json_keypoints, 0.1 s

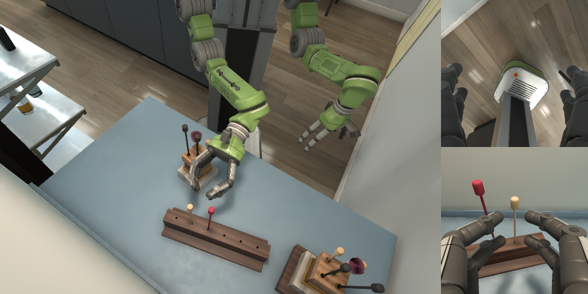R 692 -102 1021, 85 -43 -31, -46 -89 0, 26, tips 19 -21 147, 18 21 146, -18 20 147, -18 -20 147. L 415 285 905, 0 -1 -100, 44 -90 0, 126, tips 18 74 147, 18 -74 147, -18 -74 147, -18 74 147. Base. Camera 944 -91 1580, -56 3 -83, -5 100 7
{"right": {"points": [590.1, -50.3, 1058.0, 702.1, -82.1, 1021.0, 681.3, -122.7, 1021.1], "thumb": [18.7, -21.0, 146.8], "index": [18.4, 20.7, 146.4], "middle": [-18.4, 20.5, 146.5], "ring": [-18.4, -20.4, 146.9]}, "left": {"points": [416.0, 285.4, 1025.5, 447.7, 219.2, 905.7, 383.2, 350.3, 905.2], "thumb": [18.4, 74.0, 146.6], "index": [18.4, -74.1, 146.5], "middle": [-18.4, -74.1, 146.5], "ring": [-18.4, 74.1, 146.5]}, "base": [0.0, 0.0, 0.000]}

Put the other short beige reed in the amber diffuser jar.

{"right": {"points": [596.9, -56.3, 1056.8, 709.2, -86.7, 1019.4, 688.6, -127.8, 1019.2], "thumb": [18.7, -21.6, 146.8], "middle": [-18.4, 19.8, 146.8], "ring": [-18.4, -19.8, 146.9]}, "left": {"points": [415.4, 285.0, 1025.9, 447.2, 218.8, 906.1, 382.7, 349.9, 905.7]}, "base": [-0.1, 0.1, 0.000]}
